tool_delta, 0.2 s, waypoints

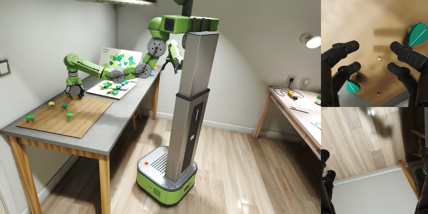R 147 578 1944, 0 100 0, -90 0 43, 126, tips 18 -74 147, 18 74 147, -18 74 147, -18 -74 147. L -530 626 1271, 1 100 0, -83 1 -56, 44, tips 18 30 147, 18 -30 147, -18 -30 146, -18 29 146. Base. Camera 714, 5 45 89, 100 -10 0

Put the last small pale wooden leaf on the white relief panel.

R500500500 L517521500499500512501t500500500i500500500m500500500r500500500 B500500500
